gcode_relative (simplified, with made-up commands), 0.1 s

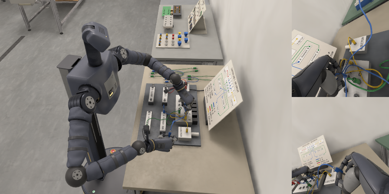R 482 -104 202, 8 89 -44, 100 -7 2, 2, tips 18 34 107, 19 57 108, 7 45 63, -10 43 56, -22 42 51. L 520 238 86, 10 4 -99, -82 57 -6, 0, tips 18 -37 106, 19 -55 108, 7 -45 63, -10 -43 56, -22 -42 51. Base. Camera 649 -961 1250, -24 71 -66, 96 29 -4

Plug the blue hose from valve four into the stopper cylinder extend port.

T1 G91 G1 X0.0 Y0.0 Z0.0 A0.0 B0.0 C0.0 S0.0
T2 G91 G1 X-4.0 Y-0.2 Z0.2
